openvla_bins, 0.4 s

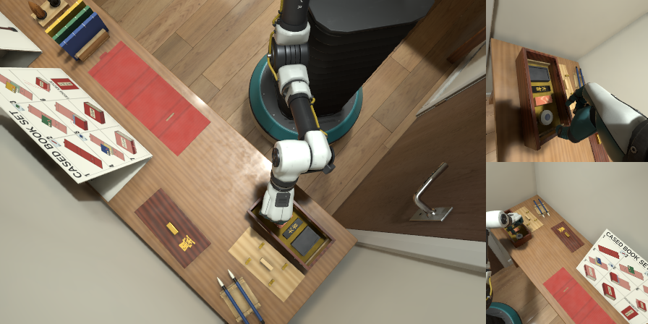R 86 122 969, -18 15 97, 2 99 -15, 29, tips 15 17 125, 15 78 126, 6 44 74, -10 40 65, -22 39 58. Base. Camera 1084, 0 -16 -99

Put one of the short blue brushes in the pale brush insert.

128 126 127 128 128 128 77 128 128 128 128 128 128 128 128 128 128 128 129 128 128 128 134 124 128
